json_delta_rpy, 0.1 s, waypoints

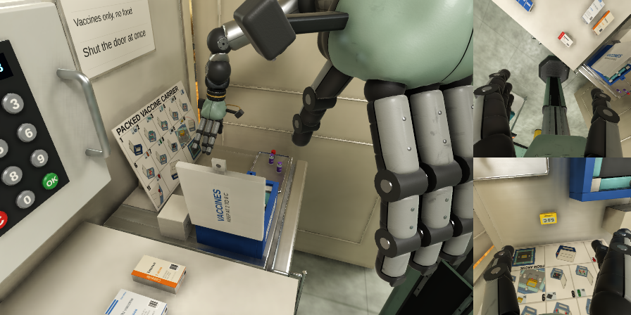R 368 -606 175, 12 0 -99, 57 82 6, 126, tips 0 -74 145, 23 98 133, 0 73 147, -23 101 131. L 407 61 526, 0 0 -100, 0 -100 0, 126, tips 0 76 145, 23 -74 147, 0 -74 147, -23 -74 147. Base. Camera 547 202 665, -26 -78 -57, -95 31 1

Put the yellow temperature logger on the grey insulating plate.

{"right": {"position": {"x": -0.7, "y": -0.5, "z": -6.0}, "rotation": {"roll": 1.6, "pitch": 0.7, "yaw": 21.8}, "grip": 0.80, "thumb": {"thumb_x": 0.0, "thumb_y": 14.5, "thumb_z": 0.1}, "index": {"index_x": 0.0, "index_y": 3.7, "index_z": -3.3}, "middle": {"middle_x": 0.0, "middle_y": -16.2, "middle_z": 0.2}, "ring": {"ring_x": 0.0, "ring_y": 1.8, "ring_z": -1.7}}, "left": {"position": {"x": 0.2, "y": 0.3, "z": -0.2}, "rotation": {"roll": -0.1, "pitch": -0.1, "yaw": 0.0}}, "base": {"forward": 0.3, "left": 0.1, "turn_left": 0.0}}
